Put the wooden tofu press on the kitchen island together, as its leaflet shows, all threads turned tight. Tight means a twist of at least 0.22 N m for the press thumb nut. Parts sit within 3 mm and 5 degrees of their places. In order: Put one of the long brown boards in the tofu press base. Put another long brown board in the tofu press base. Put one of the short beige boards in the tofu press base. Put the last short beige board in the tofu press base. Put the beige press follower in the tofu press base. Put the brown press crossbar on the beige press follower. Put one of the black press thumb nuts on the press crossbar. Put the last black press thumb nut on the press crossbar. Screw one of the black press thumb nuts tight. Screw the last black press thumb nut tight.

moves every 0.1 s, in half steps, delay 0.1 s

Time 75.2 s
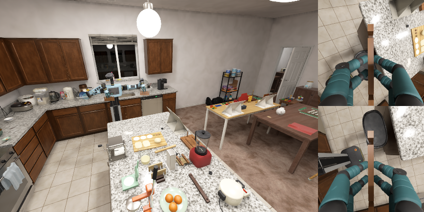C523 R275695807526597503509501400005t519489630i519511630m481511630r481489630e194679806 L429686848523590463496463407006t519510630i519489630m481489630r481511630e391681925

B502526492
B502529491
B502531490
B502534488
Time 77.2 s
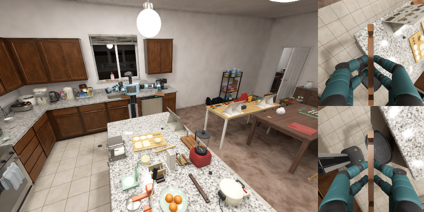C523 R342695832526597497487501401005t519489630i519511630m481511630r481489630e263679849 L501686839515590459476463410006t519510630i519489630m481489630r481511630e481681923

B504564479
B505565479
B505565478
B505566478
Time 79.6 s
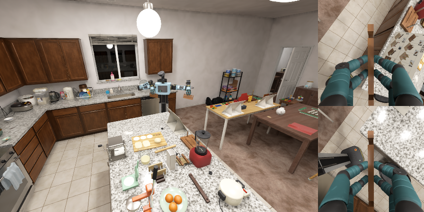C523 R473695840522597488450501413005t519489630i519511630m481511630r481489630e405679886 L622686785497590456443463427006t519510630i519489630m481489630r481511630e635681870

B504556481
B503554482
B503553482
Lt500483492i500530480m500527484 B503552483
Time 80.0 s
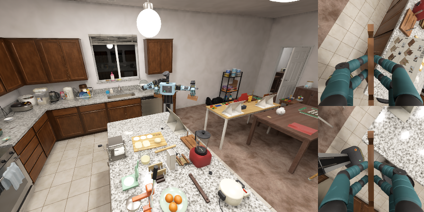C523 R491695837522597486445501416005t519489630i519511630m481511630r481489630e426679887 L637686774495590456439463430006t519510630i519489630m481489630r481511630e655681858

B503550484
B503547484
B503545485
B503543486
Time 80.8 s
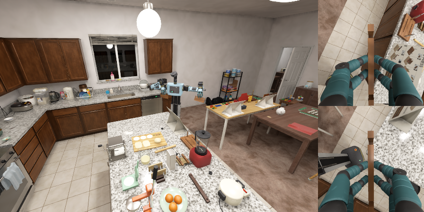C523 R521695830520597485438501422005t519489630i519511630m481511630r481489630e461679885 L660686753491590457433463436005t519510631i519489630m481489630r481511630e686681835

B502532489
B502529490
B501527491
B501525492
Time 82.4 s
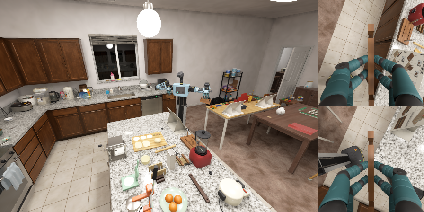C523 R542695822519597483432501426005t519489630i519511630m481511630r481489630e487679881 L676685736488590458428463441005t519511631i519489630m481489630r481511630e708681816

B511518493
B514523491
B517527489
Rt500518491m500471482 B520532487
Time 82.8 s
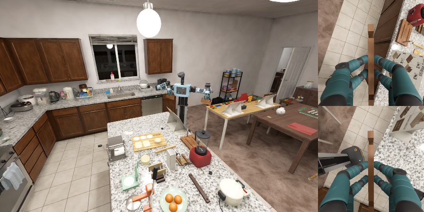C523 R546695816519597483431501428005t519489630i519511630m481511630r481489630e492679877 L678686728487590458427463442005t519511631i519489630m481489630r481511630e711681807

B523535485
B526539483
B528543482
B530546481
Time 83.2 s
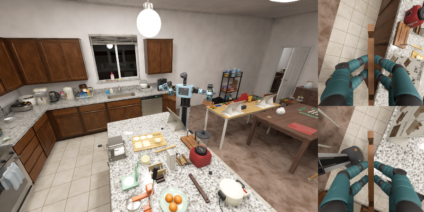C523 R552695805518597482428501431005t519489630i519511630m481511630r481489630e501679867 L680686710485590459425463446005t519511631i519489630m481489630r481511630e717681788

B532549480
B533552478
B535554477
B537556476
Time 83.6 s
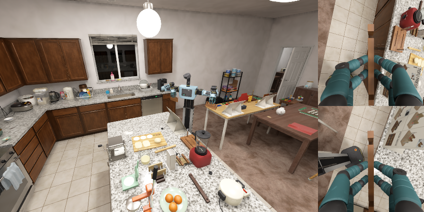C523 R560695788517597481424501435005t519489630i519511630m481511630r481489630e513679853 L682686685483590460422463450005t519511631i519489630m481489630r481511630e724681761

B538559476
B539560475
B540561474
B541562474
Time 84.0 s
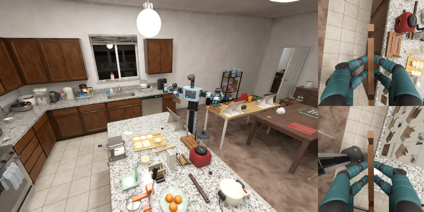C523 R569695767516597480419501441005t519489630i519511630m481511630r481489630e526679836 L683686656480590461418463456005t519511631i519489630m481489630r481511630e730681728

B541562474
B541562474
B541562474
B541562474
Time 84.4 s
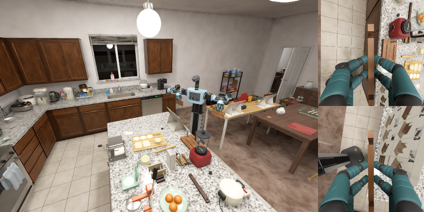C523 R576695743514597478415501448005t519489630i519511630m481511630r481489630e539679816 L681686624477590463415463463005t519511631i519489630m481489630r481511630e733681692

B540561474
B539559475
B538558476
B536556477
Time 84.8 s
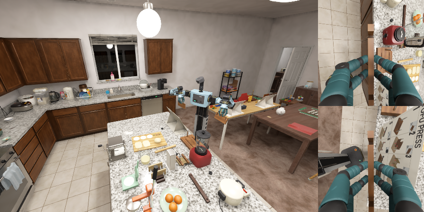C523 R581695720512597477411501455005t519489630i519511630m481511630r481489630e549679795 L677686592474590465412463470005t519511631i519489630m481489630r481511630e734681657

B535554478
B533551479
B531548480
B529545481
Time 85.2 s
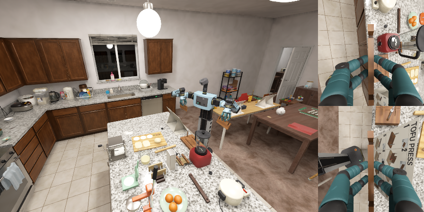C523 R584695697510597477408501461005t519489630i519511630m481511630r481489630e559679772 L670686562471590467410463476005t519511631i519489630m481489630r481511630e732681619

B527542482
B525538484
B522534486
B519530487
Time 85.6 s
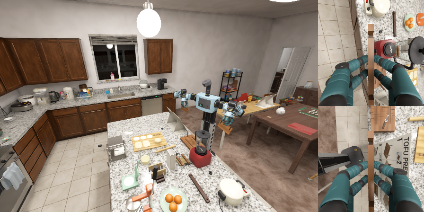C523 R585695683509597476406501466005t519489630i519511630m481511630r481489630e563679761 L665686545470590468409463480005t519511631i519489630m481489630r481511630e730681601

B517526489
B514522491
B511517493
B508512495
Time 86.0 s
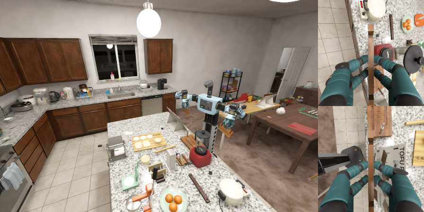C523 R586695671509597476405501469005t519489630i519511630m481511630r481489630e567679750 L660686530469590469409463484005t519511631i519489630m481489630r481511630e727681584

B505508497
hold
hold
hold
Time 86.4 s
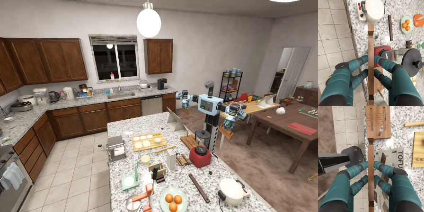C523 R586695669508597476405501470005t519489630i519511630m481511630r481489630e567679749 L659686527469590470408463484005t519511631i519489630m481489630r481511630e726681581

hold
hold
hold
B501503500
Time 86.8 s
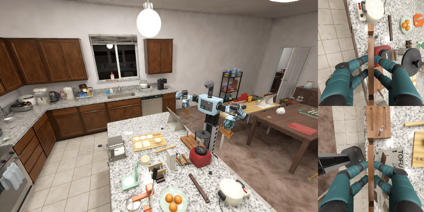C523 R586695669508597476405501470005t519489630i519511630m481511630r481489630e567679748 L659686528469590469409463484005t519511631i519489630m481489630r481511630e726681581

Rt500519490 B503512499
B505520498
B505520499
Rm499470481 B503511500
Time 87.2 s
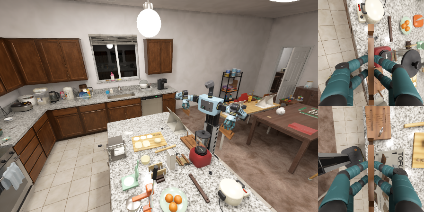C523 R587695667509596475405501470005t519489630i519511630m481511630r481489630e569679744 L660685525469590469408463485005t519511631i519489630m481489630r481511630e728681577

hold
Rr499532478
hold
hold
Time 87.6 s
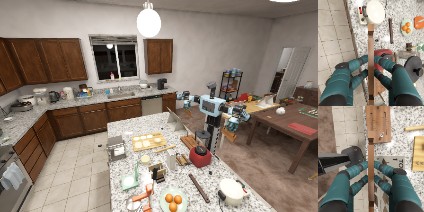C523 R589695662508597476405501470005t519489630i519511630m481511630r481489630e571679742 L662686520468590470409463485005t519511631i519489630m481489630r481511630e729681574

hold
hold
hold
hold
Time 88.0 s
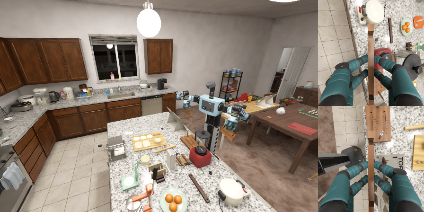C523 R589695663508597476405501470005t519489630i519511630m481511630r481490630e570679742 L661686521469590470408463485005t519511631i519489630m481489630r481511630e729681574

hold
hold
hold
hold
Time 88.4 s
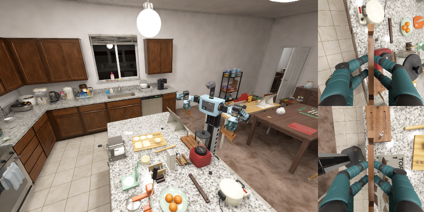C523 R589695663508597476405501470005t519489630i519511630m481511630r481490630e570679742 L661686521468590469408463485005t519511631i519489630m481489630r481511630e729681574

L492502517501496502500
L480504535502494504500
L465506554504490505500
L454510570505486507500
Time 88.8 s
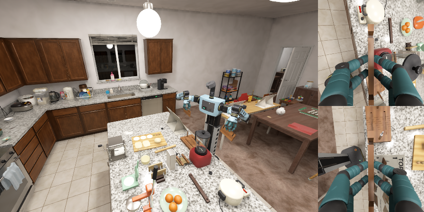C523 R589695662508597476405501470005t519489630i519511630m481511630r481490630e570679742 L660686523468590469409462483005t519511631i519489630m481489630r481511630e729682575

L443514584508482508500
L436516593508480509500
L429520603511478510500
L423520610511476510500
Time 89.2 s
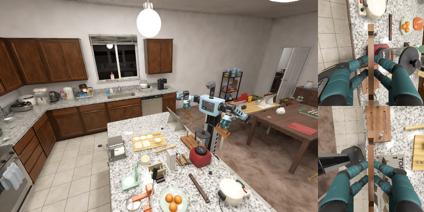C523 R589695663508597476405501470005t519489630i519511630m481511630r481490630e570679742 L651689535468589469413459473005t519511631i519489630m481489630r481511630e728683574

L420520613511476510500
L419522616511476510500
L419522616511476510500
L419524616511476510500
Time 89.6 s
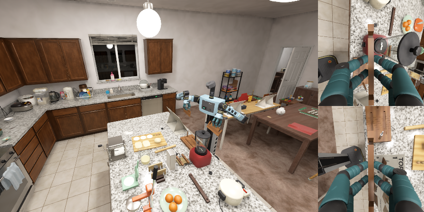C523 R589695663508597476405501470005t519489630i519511630m481511630r481490630e570679742 L639692552467589469420456459005t519511631i519489630m481489630r481511630e721685573

L418526614511478510500
L418530612510480509500e413504501
L415536606509482507500e413494505
L416540602510484502500e406490510
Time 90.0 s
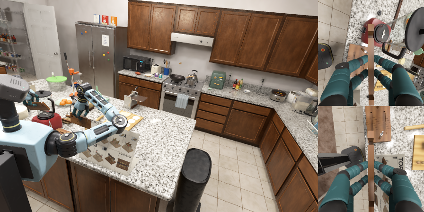C525 R385655496476597509539501592005t519489630i519511630m481511630r481490630e458639459 L292657527499589545505455589005t519511631i519489630m481489630r481511630e239647463

L629548506492488494500
L623558513490492497500e583498562
L612572522486500502500e584498555
L596584532481506506500
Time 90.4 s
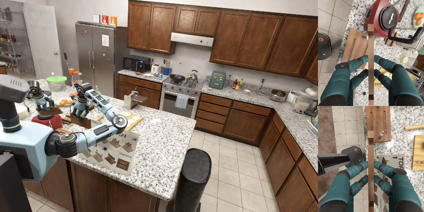C525 R386655496476597509539501592005t519489630i519511630m481511630r481490630e457640459 L314665528499591541496459591005t519511631i519489630m481489630r481511630e252646474

L572594540477516511500
L549598549472524515500
L528600552471530517500i500529481
L515598555470532519500
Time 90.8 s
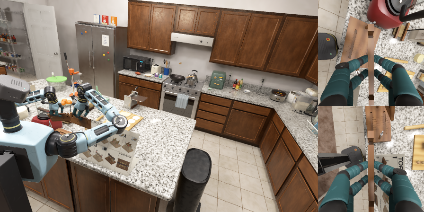C525 R386655496476597509539501592005t519489630i519511630m481511630r481490630e457640459 L327680535495595529504471596005t519511631i519489630m481489630r481511630e266647481

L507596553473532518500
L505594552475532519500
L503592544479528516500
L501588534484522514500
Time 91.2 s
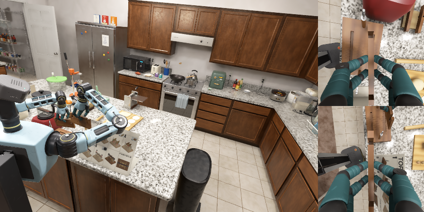C525 R386655496476597509539501592005t519489630i519511630m481511630r481490630e457640459 L330697543489598514523489597005t519511631i519489630m481489630r481511630e279651485

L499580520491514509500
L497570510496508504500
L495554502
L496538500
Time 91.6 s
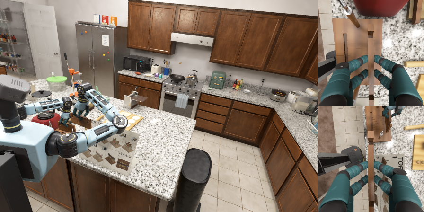C525 R386655496476597509539501592005t519489630i519511630m481511630r481490630e458640459 L331711548483598507533499594005t519511631i519489630m481489630r481511630e290654485

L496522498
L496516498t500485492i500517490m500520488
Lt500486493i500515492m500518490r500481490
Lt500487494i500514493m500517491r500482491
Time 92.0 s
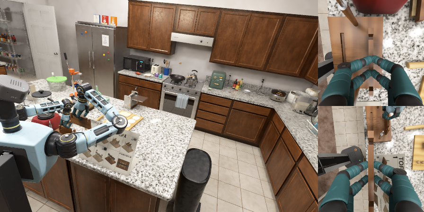C525 R386655495476597510539500592005t519489630i519511630m481511630r481490630e457640459 L331714548484598507534498594000t519506629i519496626m481495628r481506628e291656485

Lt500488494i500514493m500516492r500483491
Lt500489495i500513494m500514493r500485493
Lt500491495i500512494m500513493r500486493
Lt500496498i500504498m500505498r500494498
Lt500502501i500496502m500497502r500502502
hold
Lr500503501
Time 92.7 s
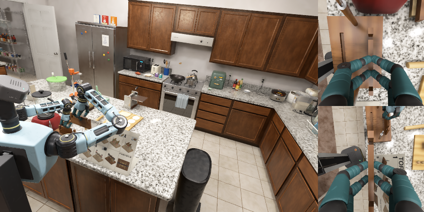C525 R386655495476597509539501592005t519489630i519511630m481511630r481490630e457640459 L331714548484598507534498594000t519507630i519494628m481494628r481506628e291656485

Lt500498499i500501499m500500501r500500501
Lt500494496i500509495m500507497r500493497
Lt500491495i500514493m500511495r500489495
L496510498t500491495i500513493m500512494r500488494
L496502498t500499500i500503499m500503500r500497500
L496494498t500503502i500496502m500497502r500503502
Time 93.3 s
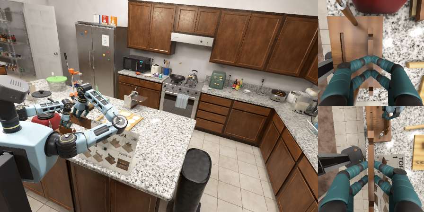C525 R386655495476597509539501592005t519489630i519511630m481511630r481490630e457640459 L331714548484598507534499594000t519505628i519494628m481494627r481506628e291656485

L496488498
L495486497t500503501i500496501m500496502r500505502
L496488496t500507501i500492501m500492502r500508501
Lt500512501i500489502m500488502r500512502
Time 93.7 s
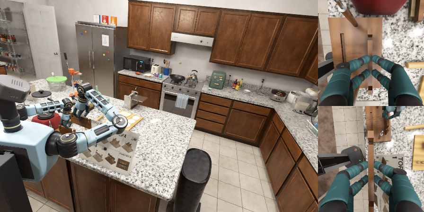C525 R386655496476597509539501592005t519489630i519511630m481511630r481490630e457640459 L331713549483598507534499594003t519509630i519490630m481491629r481510630e291655485

Lt500512500i500489501m500489501r500511501
Lt500508500
Lt500503500
Li500499500r500501500
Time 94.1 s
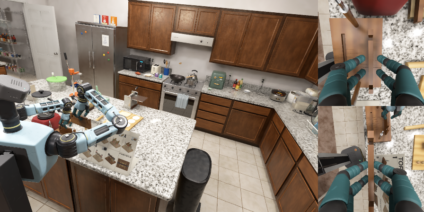C525 R386655496476597509539501592005t519489630i519511630m481511630r481490630e458640459 L330712548483598507534499594026t519521631i519479631m481480631r481521631e291655485

hold
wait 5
L496500498
L495500497
hold
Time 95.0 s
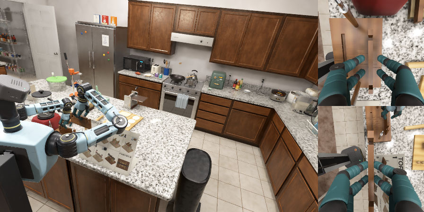C525 R386655496476597509539501592005t519489630i519511630m481511630r481490630e458640459 L330712548483598507534499594027t519522631i519479631m481479631r481521631e291655485

hold
hold
L503514495502500505500
L505526494502498510500
